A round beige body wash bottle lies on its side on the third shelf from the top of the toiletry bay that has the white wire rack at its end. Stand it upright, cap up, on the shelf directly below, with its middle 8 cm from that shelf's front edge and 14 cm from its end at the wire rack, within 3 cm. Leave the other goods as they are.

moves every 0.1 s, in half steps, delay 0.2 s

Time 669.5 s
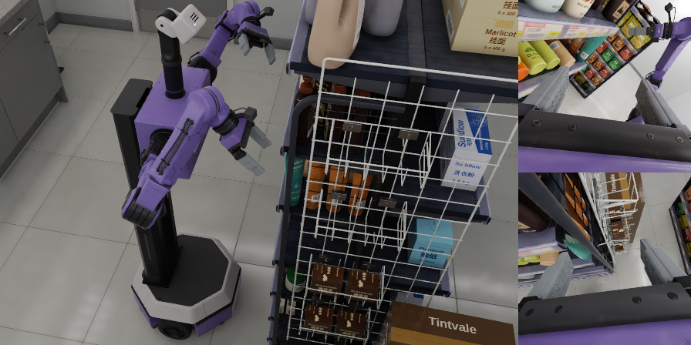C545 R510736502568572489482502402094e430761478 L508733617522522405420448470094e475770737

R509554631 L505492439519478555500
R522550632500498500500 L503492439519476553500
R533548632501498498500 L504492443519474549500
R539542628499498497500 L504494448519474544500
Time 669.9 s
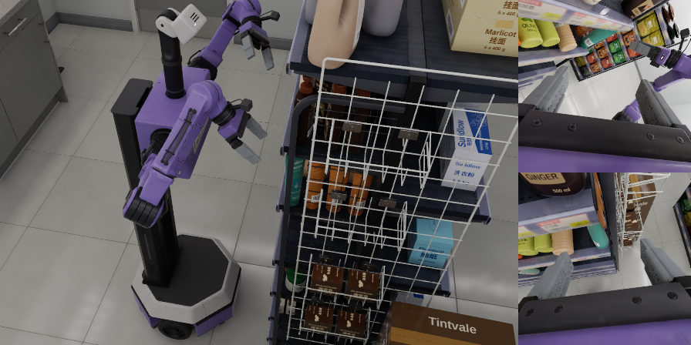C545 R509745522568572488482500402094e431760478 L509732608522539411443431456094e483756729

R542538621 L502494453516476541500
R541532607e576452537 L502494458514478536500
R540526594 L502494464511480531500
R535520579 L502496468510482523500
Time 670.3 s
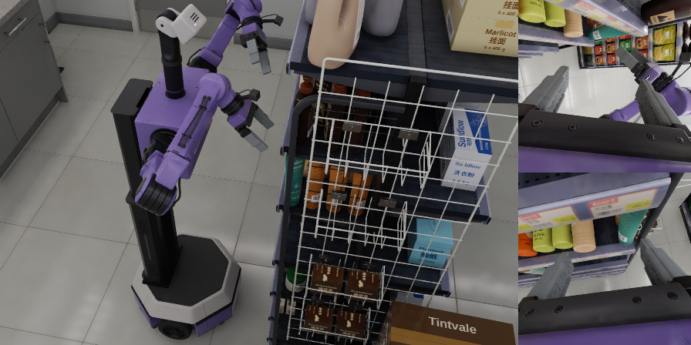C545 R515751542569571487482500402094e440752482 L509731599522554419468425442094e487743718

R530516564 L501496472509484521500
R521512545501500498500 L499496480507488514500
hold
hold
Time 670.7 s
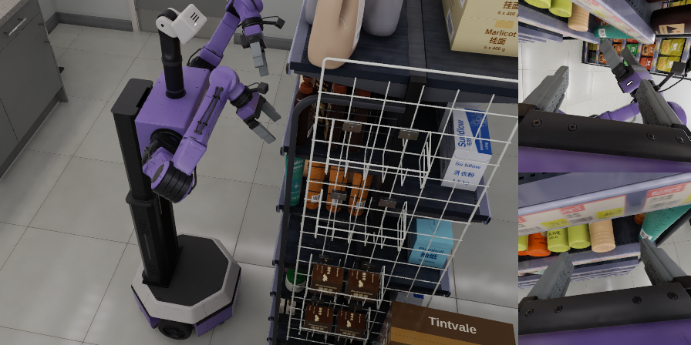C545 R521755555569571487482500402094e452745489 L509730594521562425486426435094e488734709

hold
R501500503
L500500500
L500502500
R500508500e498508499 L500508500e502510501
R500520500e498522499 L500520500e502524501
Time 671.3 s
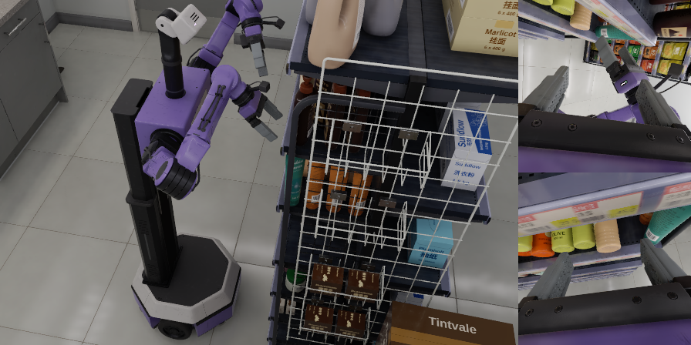C545 R521755556570571487482500402094e453744490 L509730594522563425488426434094e488734709

R500538500e498540499 L500538500e503540499
R500552500e501552498 L500554500e502554501
R500566500e500562496 L500568500e502560505
R500566500e499562497 L500566500e500560504
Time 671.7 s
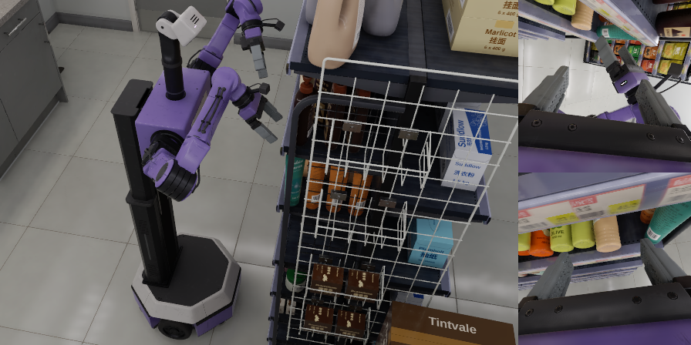C545 R521758556570571487482500402094e453747490 L509733594522563425488426434094e488736709

R500566500e499562497 L500566500e501560503
R500560500e498560499 L500560500e500558500
R500560500e501560498 L500560500e500560500
R500558500e500560500 L500558500e500558500
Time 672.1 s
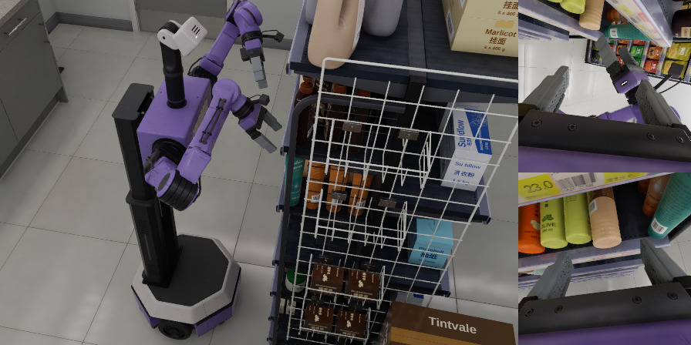C545 R522768556570571487482500402094e453756489 L509743594522563425488426434094e488746709

R500560500e500560500 L500558500e500560500
R500558500e500560500 L500558500e500560500
R500560500e500560500 L500560500e500560500
R500556500e500558500 L500558500e500558500
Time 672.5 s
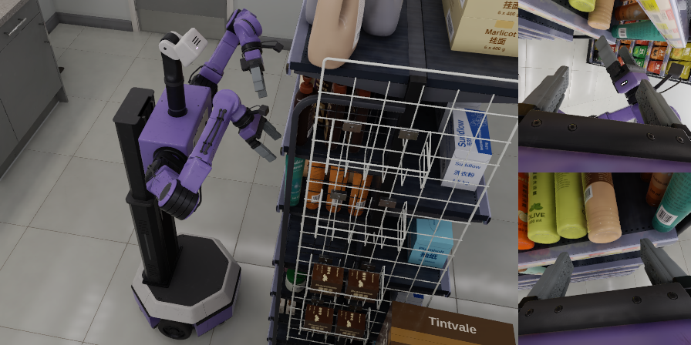C545 R522778556570571487482500402094e453766489 L509753594522563425488426434094e488755709

R500552500e500556500 L500552500e500556500
R500540500e499550502 L500540500e500550496
R500526500 L500524500
L498512499
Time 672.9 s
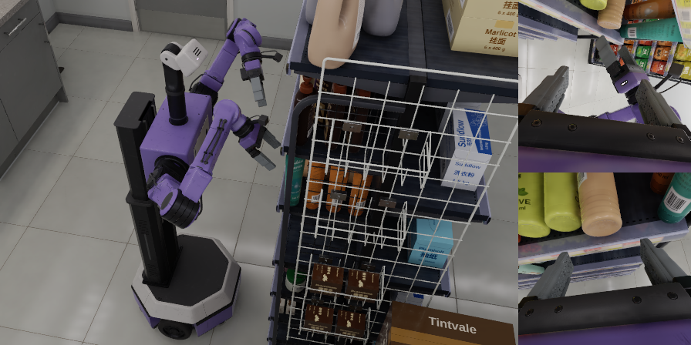C545 R522787556570571487482500402094e453775489 L509762594522563425488426434094e488765709

hold
hold
hold
hold
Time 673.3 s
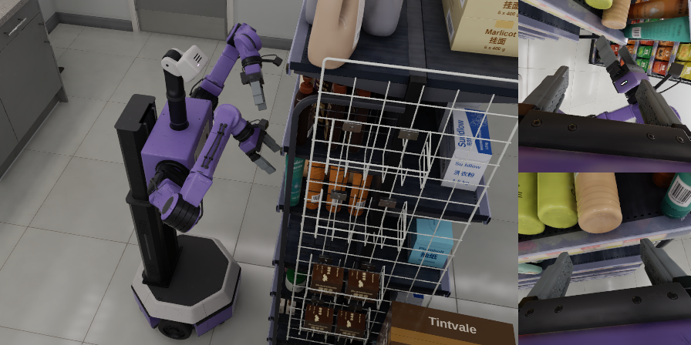C545 R522790556570571487482500402094e453779490 L509765593522563425488426434094e488769708

R512508498
R526516495
R544522492
R556524490
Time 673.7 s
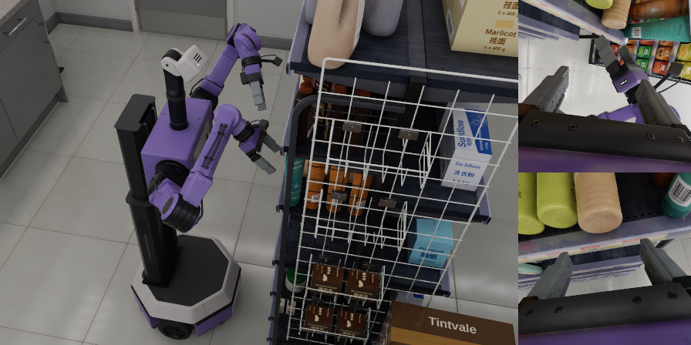C545 R522791556570571487482500402094e453779490 L509765593522563425488426434094e488769709

R558518489
R553510491
R543504494
R533502494
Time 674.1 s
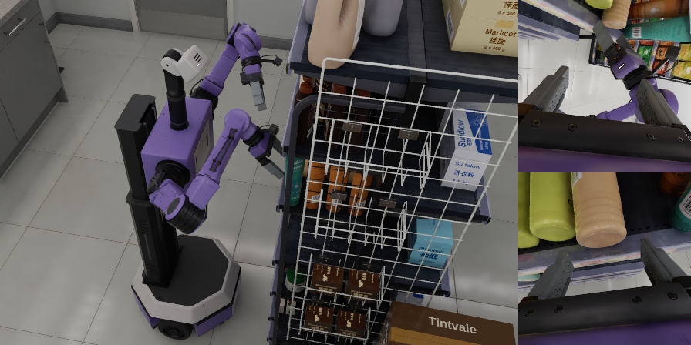C545 R531794554569571487482500402094e456781490 L509765593522563425488426434094e488769709

R520500498
hold
hold
R500500500500500500460
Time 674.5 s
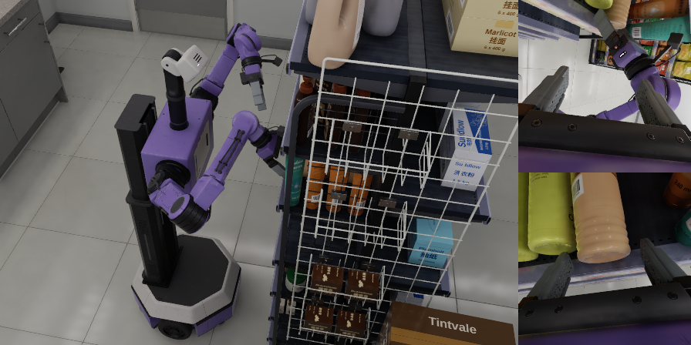C545 R536794553569571487482500402094e459781491 L509765593522563425488426434094e488769709

R500500500500500500460
R500500500500500500478
hold
hold
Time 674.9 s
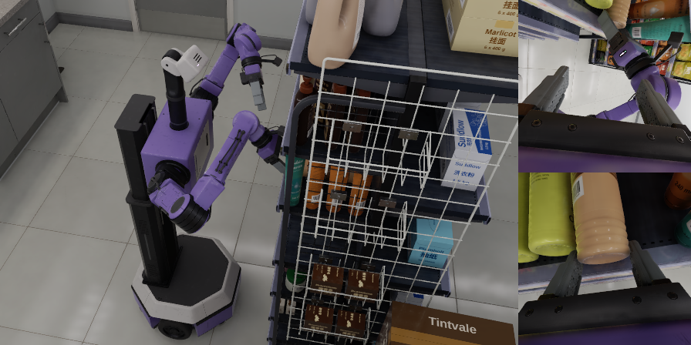C545 R536794554570571487482500402066e459781491 L509765593522563425488426434094e488769709

hold
R481500503
R461500506
R435500510
R417500514 L499502497
R400500518 L500510483
R391498518 L502524464501502503500
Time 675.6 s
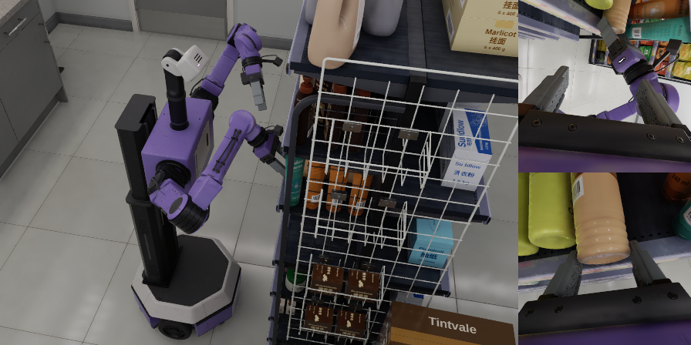C545 R532794554570571487482500402066e457781490 L510765593522563425488426434094e488769709

R387498519 L504542441503504503500
R387498519 L506554421505504504500
R393498519 L508564406507506505500
R400498518 L507572397507506505500
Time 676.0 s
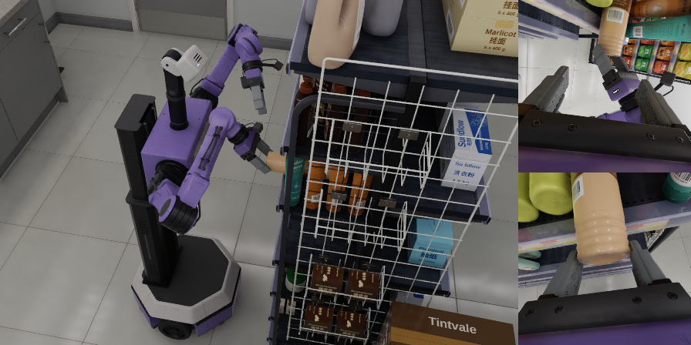C545 R513794558569571487482500402066e449780488 L510769588520564426488426433094e491767704

R412498514 L508576395506510507500
R426498513 L508580395504512510500
R439498512 L507576403505516515500
R451498510 L505572413504518517500
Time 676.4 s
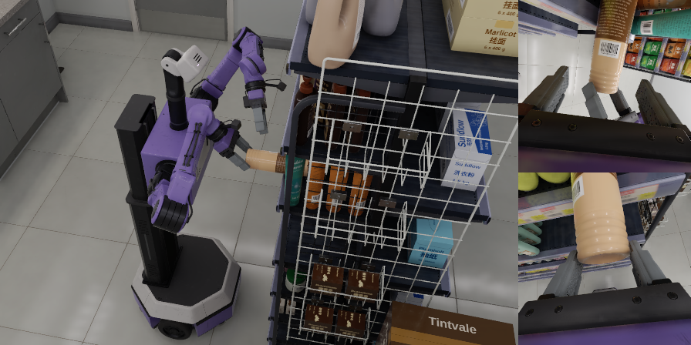C545 R499794560570571487482500402066e445778488 L511779574516567428488429431094e496765694

R469498507 L503564428503518519500
R483498504 L503556441502518516500
L504544454501514513500
L501534466500512511500
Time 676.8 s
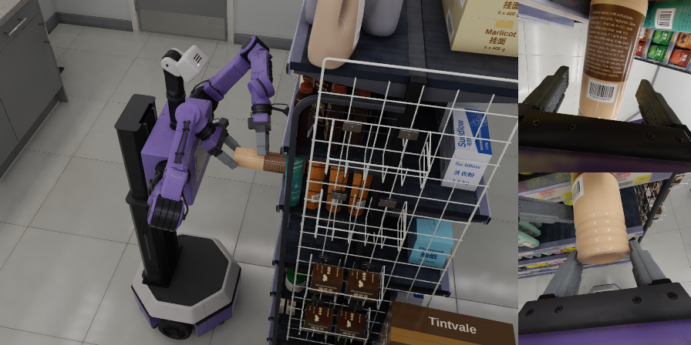C545 R490794562570571487482500402066e443777488 L512791559503570429488430430094e504768681

L500520478
hold
hold
L500500500500500500460
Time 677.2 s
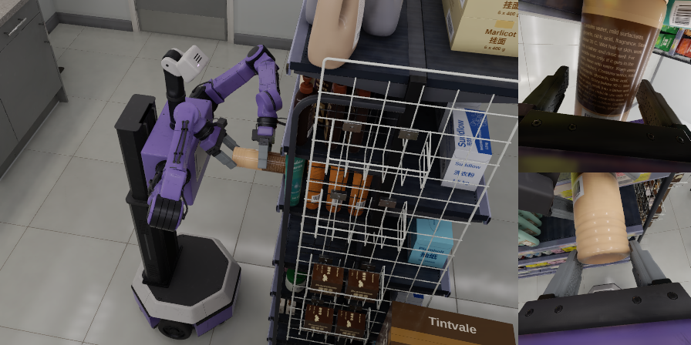C545 R490794562570571487482500402066e443777488 L512797553494571430487429430094e509772674

L499500502500500500460
L499500502500500500466
hold
hold
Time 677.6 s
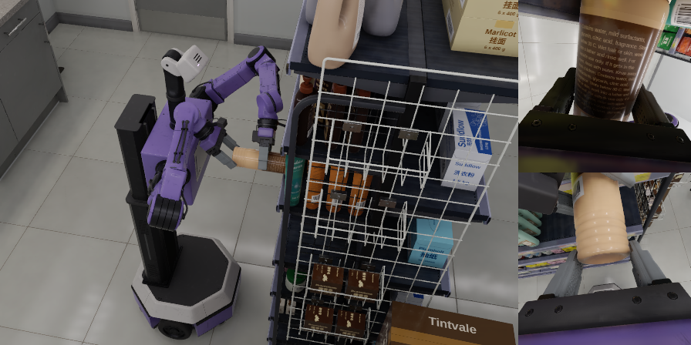C545 R490794562569571487482500402066e443777488 L512797552493571429487429431070e509772673

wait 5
R497496501
hold
hold
hold
R497496501500500500528 L500500500500500500500
hold
hold
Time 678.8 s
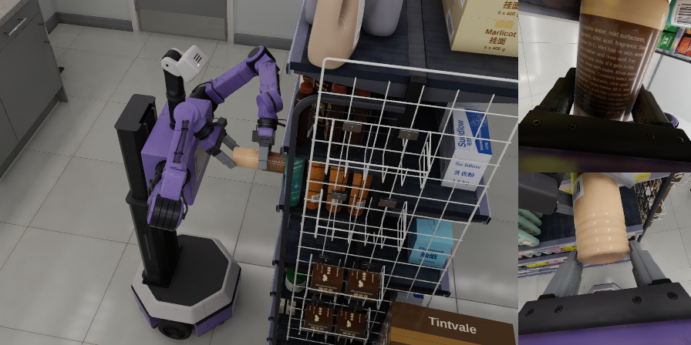C545 R490794562569571487482500402071e443777488 L512797552493571429487429430071e509772674

hold
R500498500
R498478499 L500496500500498500500
R497454497500498500500 L502494501499496497500
R497424486500494500500 L500490500497498492500
R495408470500486500500 L497488501493500484500
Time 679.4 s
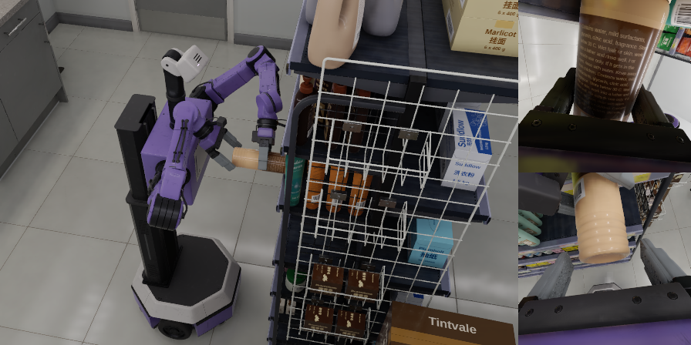C545 R489793562569571487482500402094e442777488 L512797552494571429487429431071e509772674

R497408445501474498500 L495484502491502475500
R498424421501464498500 L493486501488504467500
R499444407501458498500 L494490500484504459500
R502460406501458498500 L496494500483506456500
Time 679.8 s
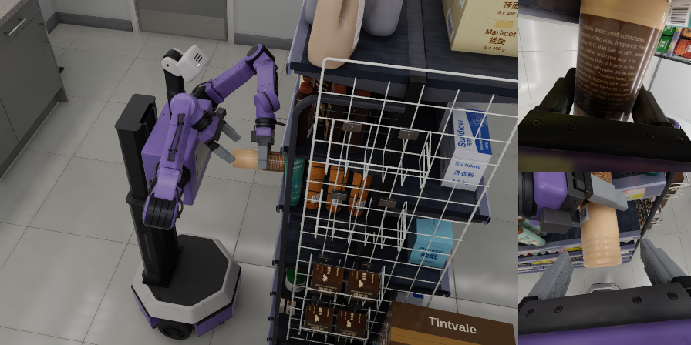C545 R489780558570571492489500401094e438777487 L513796552499569427483428432071e508771675

R502472416498462499500 L497500501482506454500e470476527
R503478430498466499500 L497502503482506454500
R500484446498472499500 L499506502482506454500
R500486457500478500500 L497510501482506454500
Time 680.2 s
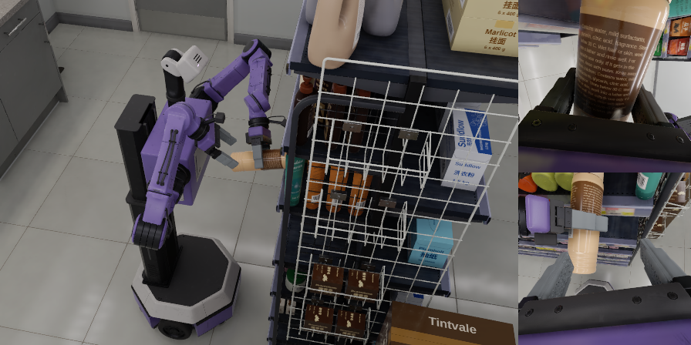C545 R489773543570571509511501401094e431790480 L512796552513561422464429439071e504768679

R499492471 L498514499482506454500
R500496485 L498520499484506455500
L497528501487508453500
L496536500487506453500
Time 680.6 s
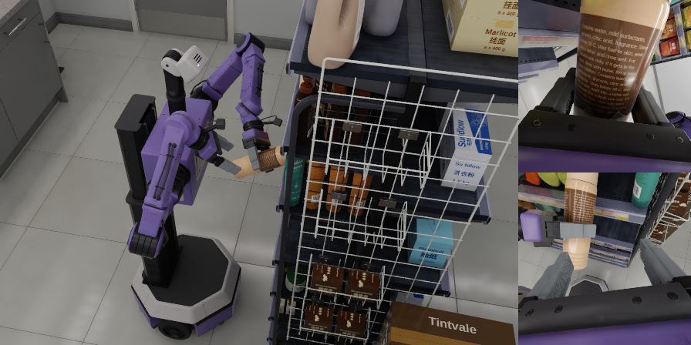C545 R489770535568571518526500403094e428796478 L512798551526545415442436449071e496761681

L496542498487506453500
L499546497487504453500
L500554496487502452500
L498564495490500451500
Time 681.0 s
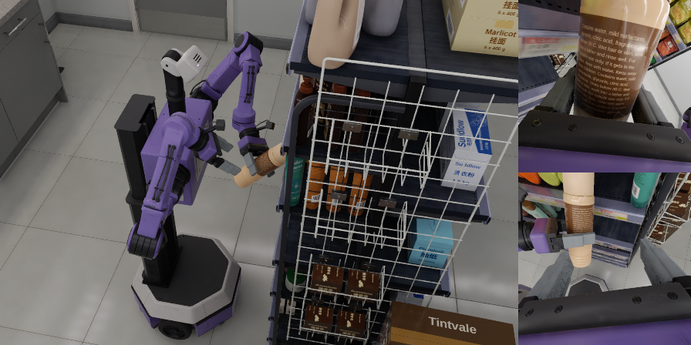C545 R489770535568571518526500403094e428796478 L512803551532533411428448454071e499763681

L499574493490500451500
L499586493493498449500
L501602492492498451500
L501616492494496452500e536554402
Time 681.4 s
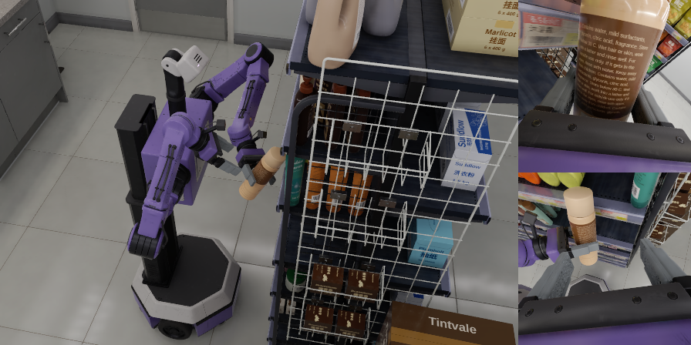C545 R489770535568571518526500403094e428796478 L513813550539518410416467457071e508772676

L506618491493496458500e529558397
L510614491494494463500
L520594493496494472500
L528572494498496480500
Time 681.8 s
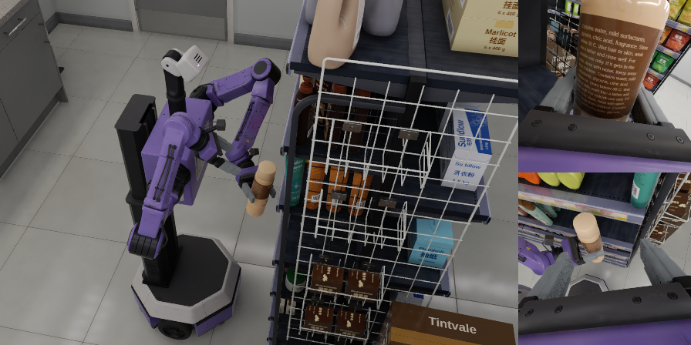C545 R489770535568571518526500403094e428796478 L514831549544503410411489456071e515780662

L523542496
L513520499
hold
hold
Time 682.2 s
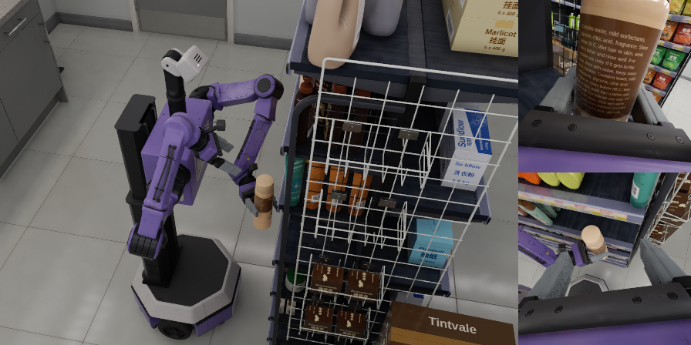C545 R490770535568571518526500403094e428796478 L518845547546495411411500454071e517790651

hold
hold
L522496498500498500500
L548496494
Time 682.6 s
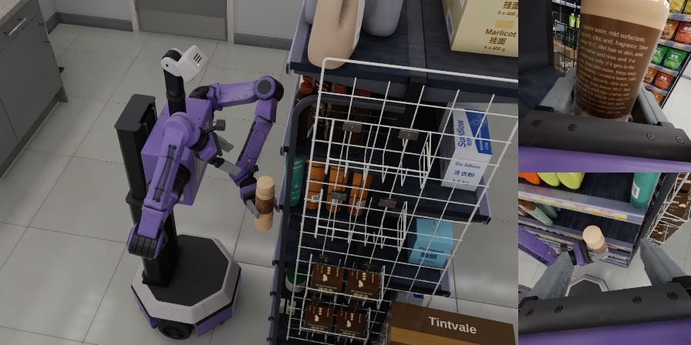C545 R489770535568571518526500403094e428796478 L518845547546495411411500454071e518790651

L578496489500496500500e504506512
L599496484498496499500e505510513
L608496484498494499500
L608496484
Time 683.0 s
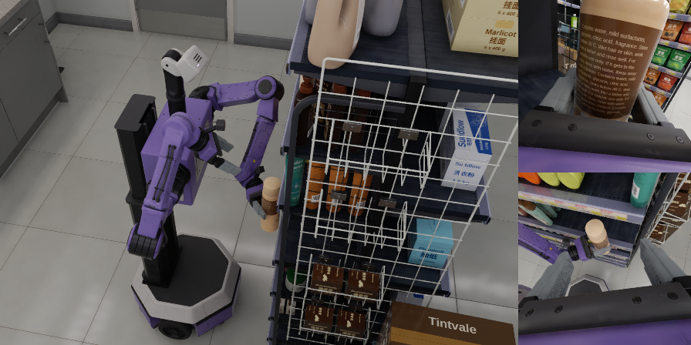C545 R489770535568571518526500403094e428796478 L526845546547495412412500453071e518790653

L596498487500496500500
L586500490
L570504492
L557508493
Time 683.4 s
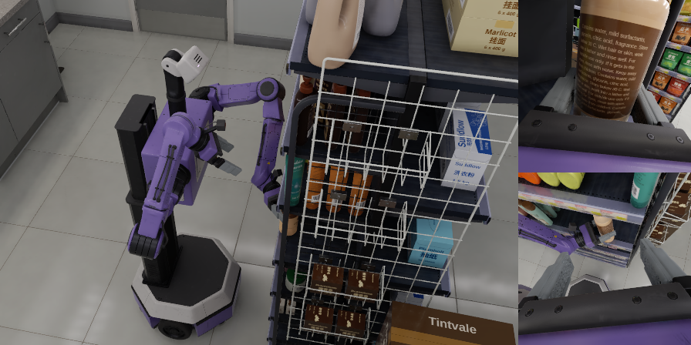C545 R490770535568571518526500403094e428796478 L542845543549494413413500451071e519793654

L536512495
L520514498
hold
L502504501
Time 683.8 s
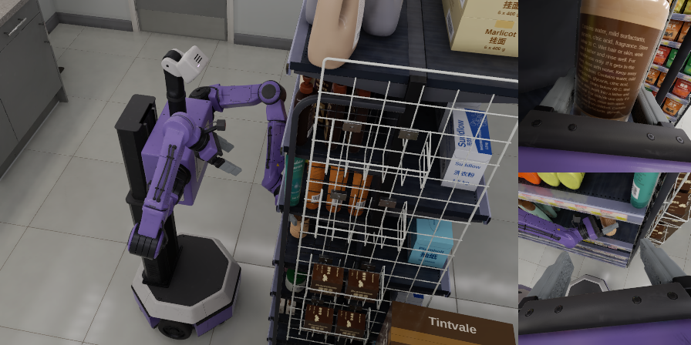C545 R490770535568571518526500403094e428796478 L551847542549494413413500450071e521797655

hold
hold
hold
L500498500
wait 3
L500500500500500500523
hold
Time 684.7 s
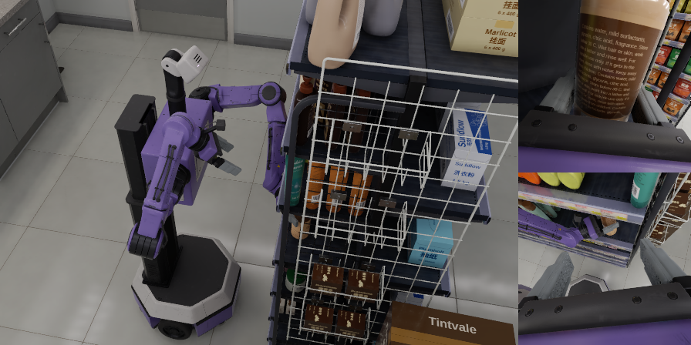C545 R489770535568571518526500403094e428797478 L552848542550494413413500450071e521798654

L499500502
hold
hold
L492500514
L481500531
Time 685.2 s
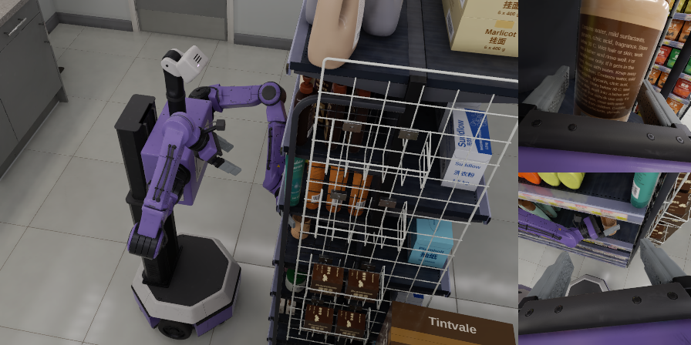C545 R489770535568571518526500403094e428796478 L552848542550494413413500450094e521798654

L467498554
L455496573
L448494591
L441494601
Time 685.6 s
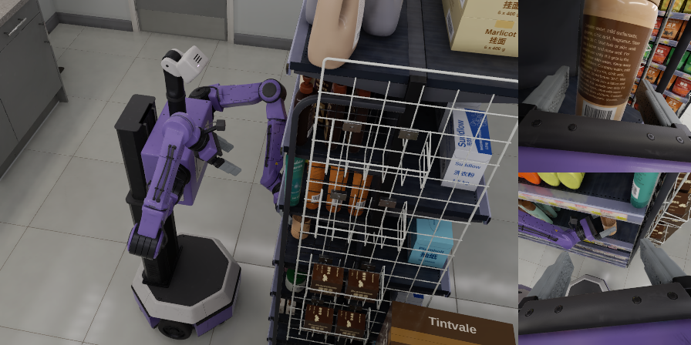C545 R489770535568571518526500403094e428797478 L548848548550494413413500450094e521796659

L441492601
L444492596e488476571
L450492585e488480562
L455494573
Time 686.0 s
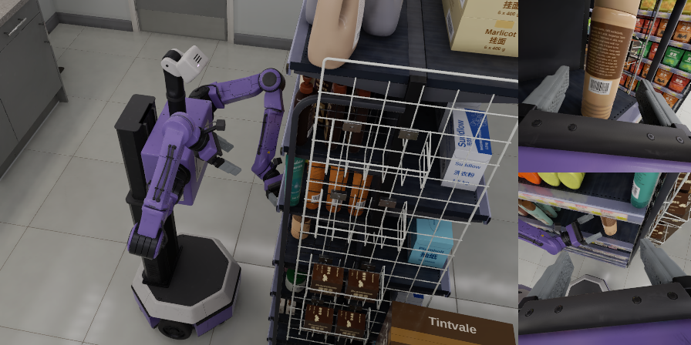C545 R489770535568571518526500403094e428797478 L540847562550494413413500450094e521792669

L469496550
L482498527
hold
hold
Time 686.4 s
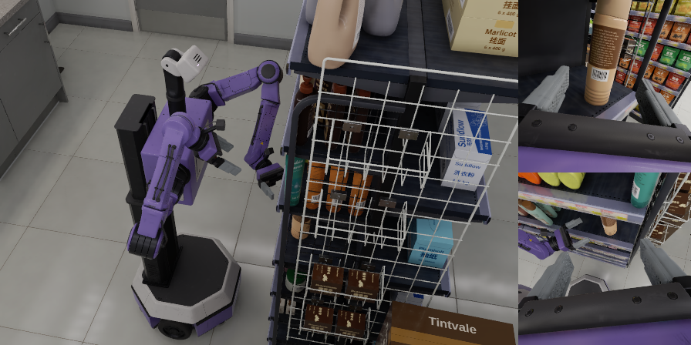C545 R489770535568571518526500403094e428796478 L533846573550494413413500450094e519789678

hold
hold
hold
hold
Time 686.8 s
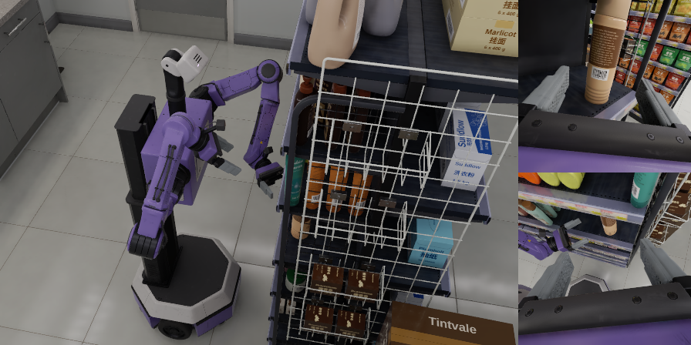C545 R489770535568571518526500403094e428796478 L533846574550494413413500450094e519789679

hold
hold
hold
hold
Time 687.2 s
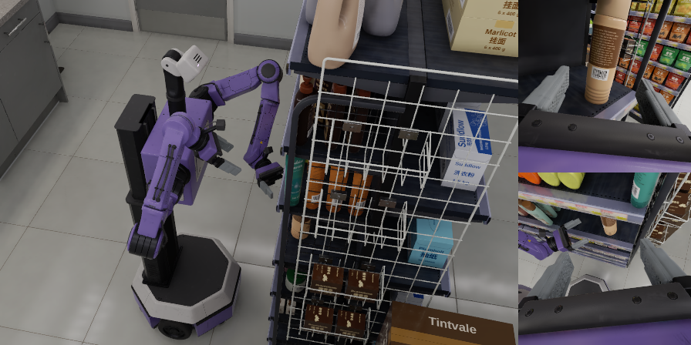C545 R489770535568571518526500403094e428796478 L533846574550494413413500450094e519789679

done
